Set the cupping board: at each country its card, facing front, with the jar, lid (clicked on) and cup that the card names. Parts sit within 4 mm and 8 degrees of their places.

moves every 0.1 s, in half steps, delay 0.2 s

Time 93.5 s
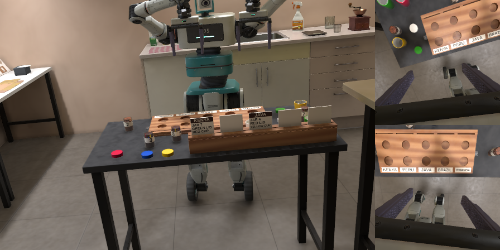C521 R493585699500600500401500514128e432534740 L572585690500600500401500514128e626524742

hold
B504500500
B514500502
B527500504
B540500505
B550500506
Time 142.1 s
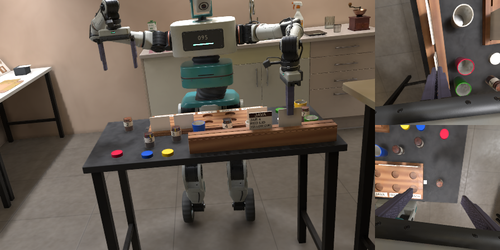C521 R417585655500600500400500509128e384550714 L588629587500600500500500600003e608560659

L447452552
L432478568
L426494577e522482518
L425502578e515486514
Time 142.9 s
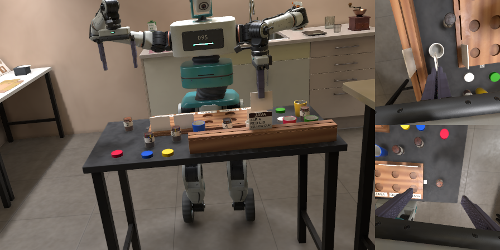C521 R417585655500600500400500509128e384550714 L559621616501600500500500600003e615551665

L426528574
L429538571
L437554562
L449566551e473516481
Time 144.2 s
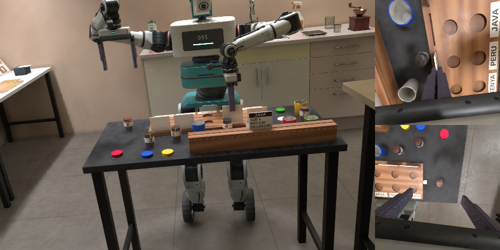C521 R417585655500600500400500509128e384550714 L537641637500600500500500600003e607556659

L500506500
L501514501
L501514501500498500500
L500510500
L500504497
L500502494
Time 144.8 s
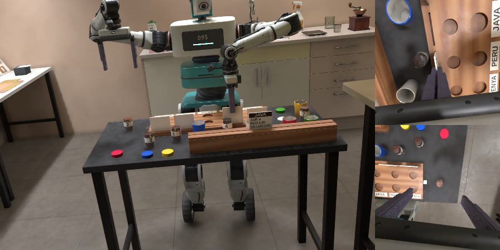C521 R417585655500600500400500509128e384550714 L537643638500600500500500600003e606557659

L500504497
L499506499
L500510500
L501514501
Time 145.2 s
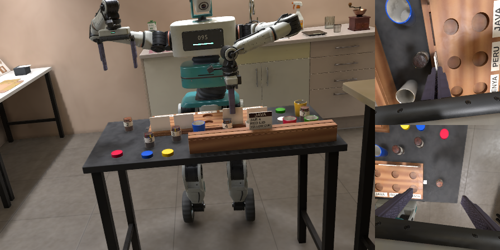C521 R417585655500600500400500509128e384550714 L537644637500600501500499600003e606558659

L501510501
L499504501
hold
hold
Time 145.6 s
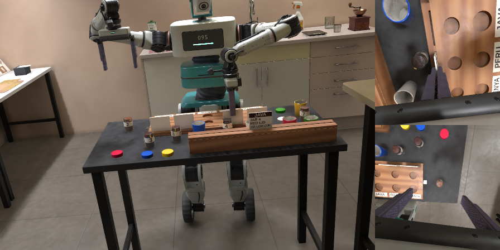C521 R417585655500600500400500509128e384550714 L537646637500600500499500600003e606559658

L500500500500500500510
hold
hold
hold
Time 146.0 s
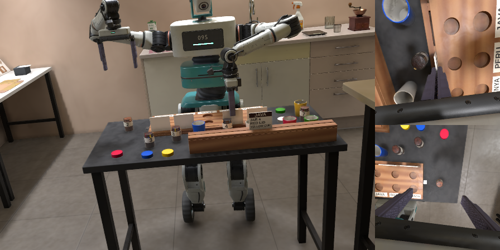C521 R417585655500600500400500509128e384550714 L537646637500600500499500600008e606559658

hold
hold
L500482500
L501462499500498500500
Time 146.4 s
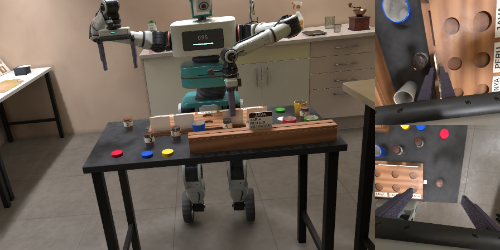C521 R417585655500600500400500509128e384550714 L537646638500600500499500600013e606559658

L502440496500480500500
L503428492500460500511e506460513
L506436486500446500500e502462511
L508454485500440500500e501472510
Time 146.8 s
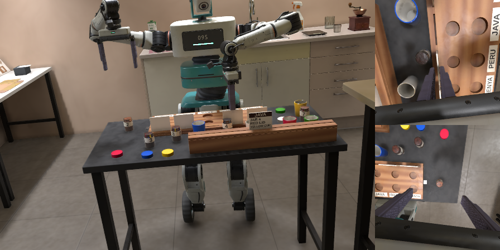C521 R417585655500600500400500509128e384550714 L538633636500600500479500598013e607553660

L510464481500438500500
L510468475501436499500
L512472471501436499500
L513476470500436500500
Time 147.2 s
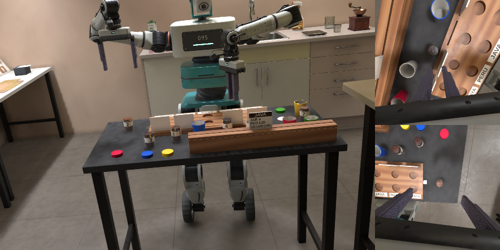C521 R417585655500600500400500509128e385550714 L540625631500600500436500577024e608548662

L515480468500436500500e498484504
L515484465500438500500e496484504
L515488463500438500500e494488503
L516490464500436500500
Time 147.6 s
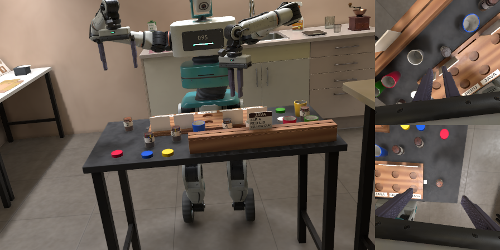C521 R417585655500600500400500509128e384550714 L543621624500600500408500539024e607545663

L515490463499436499500
L516494461499438499500
L516498461500438500500
L518500463500436500500e490496498
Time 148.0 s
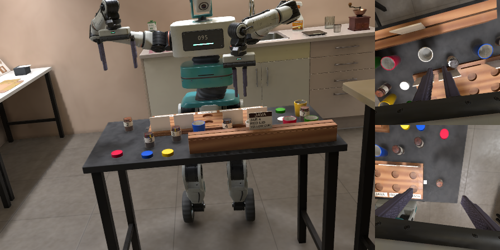C521 R417585655500600500400500509128e385550714 L546619617500600500400500497024e605544662

L516500461500436500500e487494498
L516498461497438500500e488496495
L516500461499438499500e486500494
L516502461500436500500e483502493
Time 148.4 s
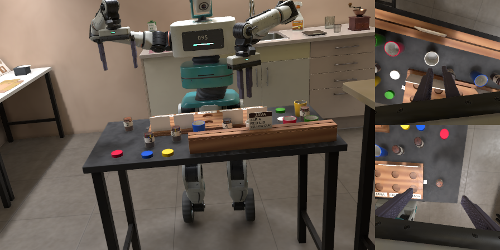C521 R417585655500600500400500509128e385550714 L550619608500600500413500451024e603544661

L516504461500436500500
L516502461499436499500
L515502463499438499500
L516504461499438501500
